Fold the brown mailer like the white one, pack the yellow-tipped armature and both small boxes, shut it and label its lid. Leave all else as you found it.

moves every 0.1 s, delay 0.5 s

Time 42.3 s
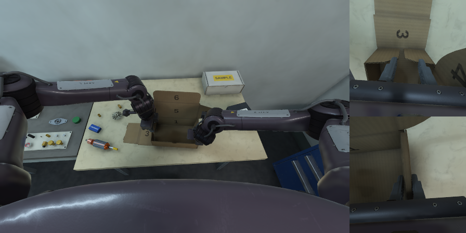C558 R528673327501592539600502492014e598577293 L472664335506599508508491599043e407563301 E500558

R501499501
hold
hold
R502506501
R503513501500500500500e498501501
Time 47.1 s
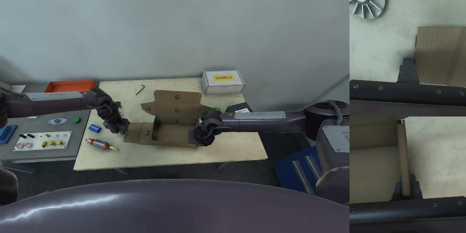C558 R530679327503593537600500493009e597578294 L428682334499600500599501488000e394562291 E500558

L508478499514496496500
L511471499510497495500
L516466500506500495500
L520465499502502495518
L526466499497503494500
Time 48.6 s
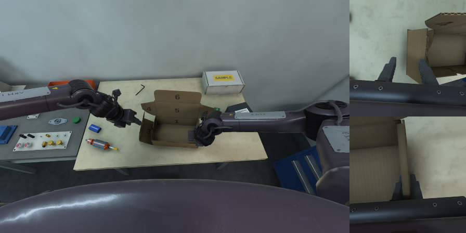C558 R530679327502593537600500493009e597578294 L454651333531593519595471487053e381552277 E500558

L529516490500502487500
L519511492500502491500
L509509497500501496494
L503511500502499503500
L501514501505498508484
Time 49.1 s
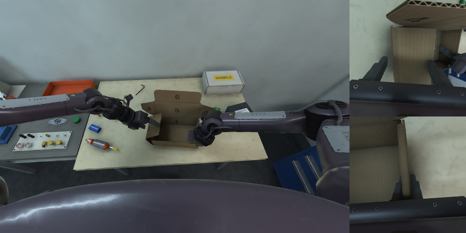C558 R530679327503593537600500493009e597578294 L473658332557581510582444485082e385560282 E500558

L500516501506498512500
L499516501505497514470e511500512
L498514502505496516500e514499515
R503508499 L500513502506496517490
L499512503506495517490
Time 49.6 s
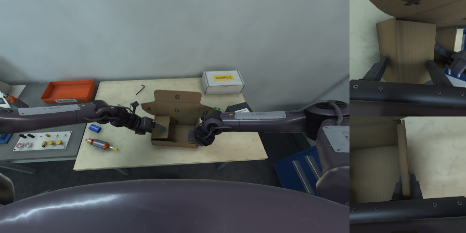C558 R530679327502593537600500493009e597578294 L479665330564576511577438483082e388567283 E500558

L497510504506495517475
L496507504505495517500
L498504503505494515490
L495503504507494514490
L492501504507495513490
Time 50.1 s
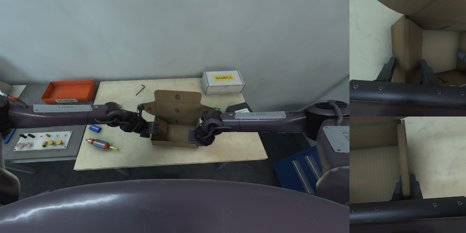C558 R530679328502593537600500493009e597578294 L477672331541588522591462483049e393567289 E500558

L492501504505497509490
L492501504503499504490
L493501503501499502490
L494501503501499503490
L495502503501499503491
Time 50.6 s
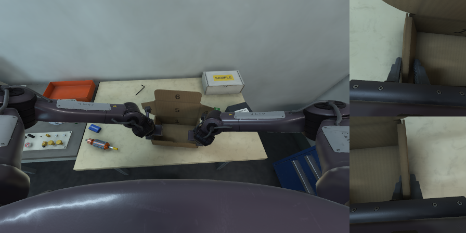C558 R530679328503593537600500492009e596579294 L474674332509593536599494491024e403569297 E500558

L496502503501500503491
hold
hold
L499502502500499502500
L498503502
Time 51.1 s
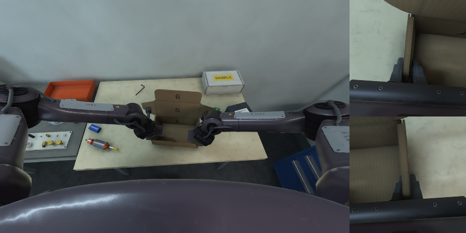C558 R530679328503593537600500492009e596579294 L474673333506592538600497492016e404569298 E500558

L497508502500499501497
L496515502
L496520502
R502508499502498499504 L495524501499499501510
R502510500 L494524501499498500495
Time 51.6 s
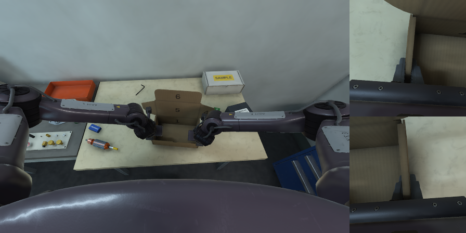C558 R530679328503593537600500492009e596579294 L473673333504592539600499492010e405569298 E500558

R502511500502499500500 L494523500499498500495
R503513500 L496518501500499500496
R503513500 L496515501
R503513501502499498497 L496515502
R502513501502499498513 L496515502502498501514
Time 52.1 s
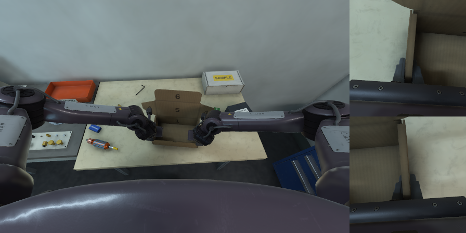C558 R530679328503593537600500492009e596579295 L473678334504592539600500491010e406571299 E500558

R502513501
hold
hold
hold
hold
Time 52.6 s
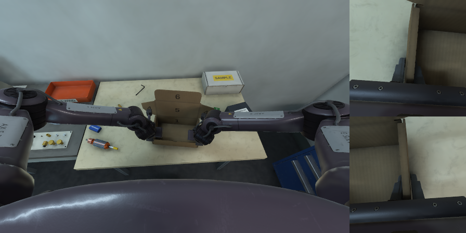C558 R530680329503593537600500492013e596579295 L472680334505593537600499491018e406572300 E500558

R502511502502500499500 L497513503503499501500
R501505504498500500500 L498507503498499501500
R501499507494500500500 L500500504494499501500e508496506
R500497507495500500500 L500498504496500501500e506495505
R500496501 L500497501
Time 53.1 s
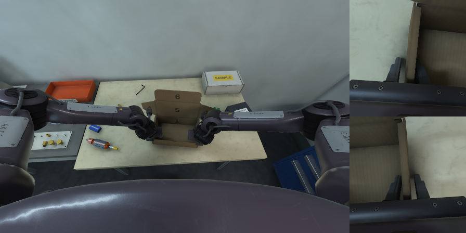C558 R530680329503593536600500492026e596579296 L472680334504593536600499492026e406573300 E500558

hold
hold
L500499498
hold
R500502500 L500501500
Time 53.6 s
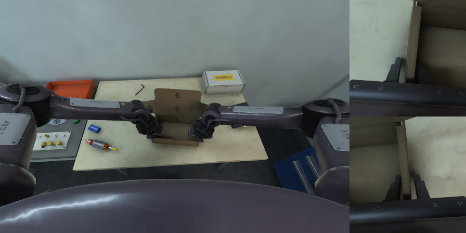C559 R530679328502596528600500492026e595578293 L472680332502596528600500493026e408571298 E500558

R500502499 L500501499
hold
hold
hold
hold
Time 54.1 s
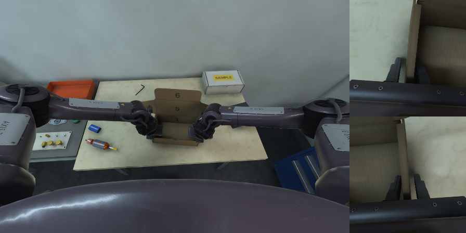C558 R530679328502596529600500492026e595578294 L472679333502596529600500493026e408571299 E500558

R500482499 L500481500
R500463499 L500461500
R500455499 L500453499
R503457498500499500516e506479503 L497455498500498500514
R514464497499492499500 L483464500498490499500
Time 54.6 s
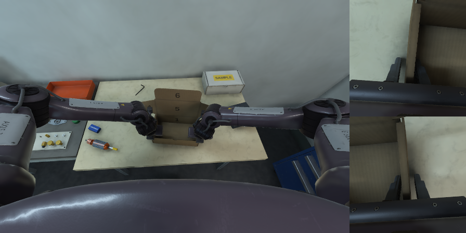C558 R530679328502596529600500492026e595578294 L472679332502596529600500493026e408571299 E500558

R526473495498484498538 L467476500496481498528
R536485496497478498500 L455487497495475497500
R541494499497473498540 L449495494494471496533
R536499509496471497529 L447500490494470496500e471495473
R528501520496471497515 L447501486494470496500e473495471
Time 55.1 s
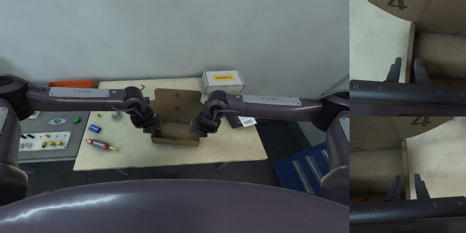C558 R531660328501596529600500495026e599571295 L471659332502596529600499496026e404563298 E500558

R520502532496471497500 L446502484494470496500e474496468
R515502540497471498500 L447503482494470496500e477497467
R512501544497471498500 L447503480494470496500
R512502544497471497500 L447503479494470497500
R512502543497471497500 L449504479494471497500
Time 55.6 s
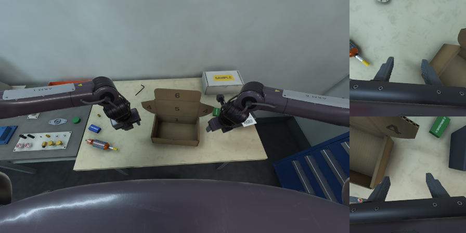C558 R550654330494597522592497540074e615561282 L445654330496598518589495545059e388559287 E500558

R513504542497471497500 L453508480495473496500
R511513537497475498500 L466520486497480497500
R509524529498481498500 L482530492498490499500
R506533516500490499500 L494521497
R504535504 L500507499500499501500
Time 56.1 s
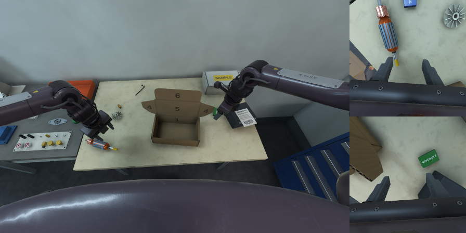C558 R558656353489599510557498582074e609558289 L416656319497600505549497587059e375556266 E500558

R503522498501500500500
R502506498
hold
hold
hold
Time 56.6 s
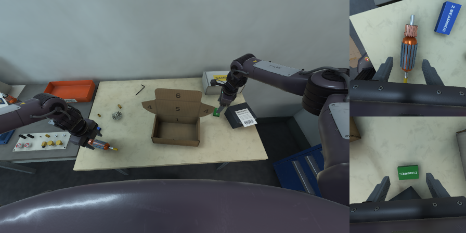C559 R563667368490599502525501597074e590562302 L403666314500600500526500597059e373557258 E500558

hold
R501499498 L502498499
L502497499
R501498498
R501499498
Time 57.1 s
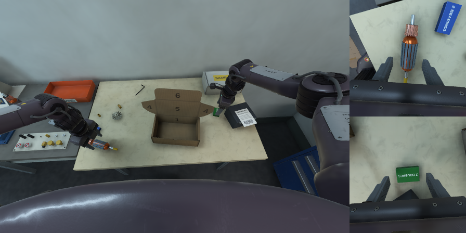C558 R563671368490599503526500597074e588565303 L403666314500600500526500597059e373558259 E500558

hold
hold
L501512500500501500500
L501526500500502499500
L500531499e507508516
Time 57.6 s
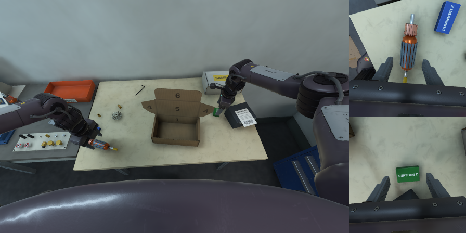C558 R563671368490599503526500597074e588565302 L404666314500600500526500597059e373558259 E500558

L500528499500500500460e507508515
L501517500501500501460
L501507499501500500460
L500501499
L500500498500500500500
L501500499500500501460
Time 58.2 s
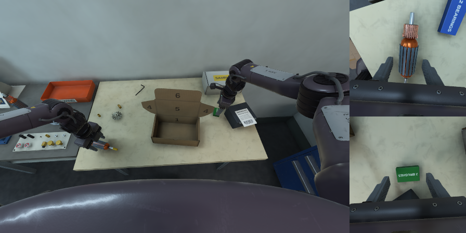C558 R563671368490599503526500597074e588565302 L404675314501600499527501596059e374560262 E500558

L501500499500500500461
L501500499500500500500
hold
hold
hold
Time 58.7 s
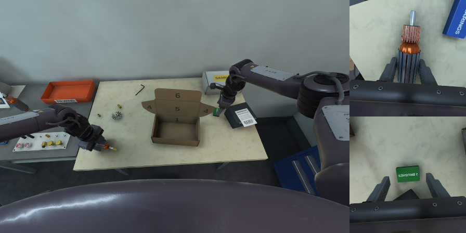C558 R563671368490599503526500597074e588565302 L404680315501600500527500596039e375562264 E500558

L501482499
L501464499
L502454502
L507453502
L523459507501498500500
L540470514503496500500
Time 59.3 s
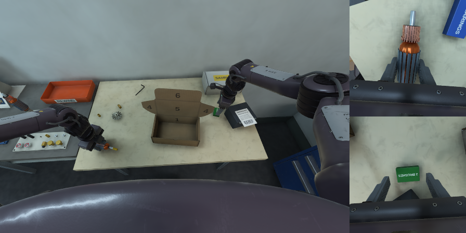C558 R563671368490599503526500597074e588565302 L404679314500600500527500596039e375562264 E500558

L551482519503495500500
L557489521503495499500e519505540
L559492520504495499500e524503543
L558493519504495499500
L559493517504495499500
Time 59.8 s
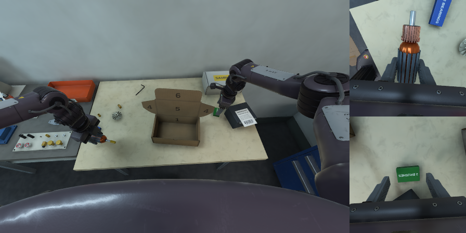C558 R563671368490599503526500597074e589565303 L410658317501600501525499597039e373556260 E500558

L559494515503496500500
L559495511502497500500
L561496509502498499500e545507536
L561497507501498500500e549505534
L560497506501499500500e552500531
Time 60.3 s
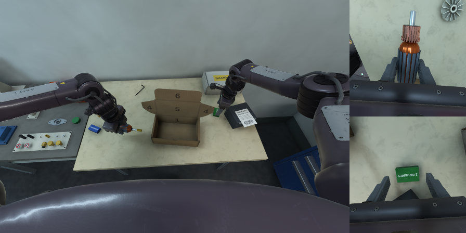C559 R563671367490599503526500597074e588565302 L440655328501600507515492599039e383559278 E500558

L560497505501499500500e555495527
L559499505502499499500e556499521
L552506505e550507513
L541517503501499500500e545513507
L523529502e531518501
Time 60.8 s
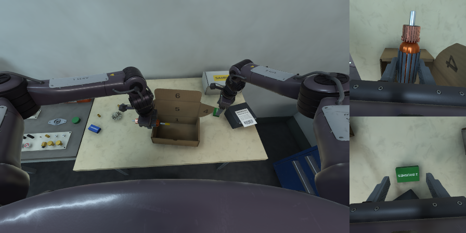C559 R563671367490599503526500597074e588565302 L473654334501599510510490599039e405563298 E500558

L506539500e517521497
L497537499e507524494
L496529498e506522494
L497521498e506513496
L498516498500500500512e506507498
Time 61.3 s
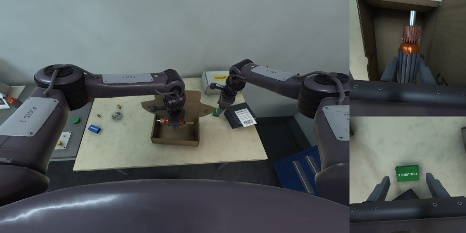C559 R563671367489599503526500597074e588565302 L501660337501599512508488599039e432565308 E500558

L499508499
hold
L498500499
hold
hold
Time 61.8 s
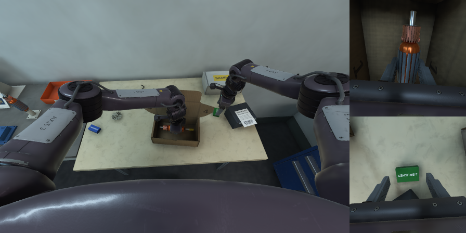C559 R563671367490599503526500597074e588565302 L501678337501599512508488599039e438576306 E500558

hold
L499499498
hold
hold
hold
